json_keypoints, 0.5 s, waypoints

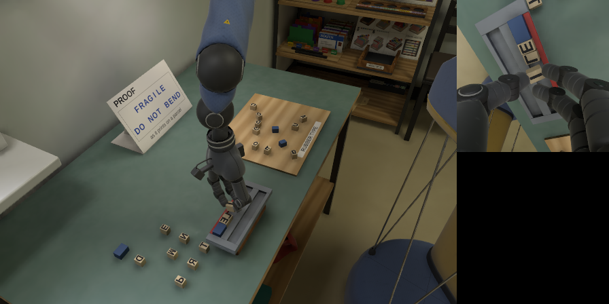R 718 -3 102, -10 7 -99, 44 -89 -11, 8, tips 0 -16 176, 15 21 178, -15 10 175. Camera 783 595 797, -7 -75 -66, -99 14 -4
{"arm": {"points": [729.1, -12.0, 221.6, 711.4, 9.4, 104.0, 723.9, -16.0, 101.0], "thumb": [0.0, -15.7, 175.7], "index": [15.2, 20.7, 178.4], "middle": [-15.2, 9.8, 175.2]}}

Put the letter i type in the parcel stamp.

{"arm": {"points": [730.4, -12.4, 205.7, 715.2, 4.8, 87.5, 724.0, -13.0, 85.5], "thumb": [0.0, -7.0, 172.3], "index": [15.2, 7.3, 173.9], "middle": [-15.2, 10.6, 175.0]}}
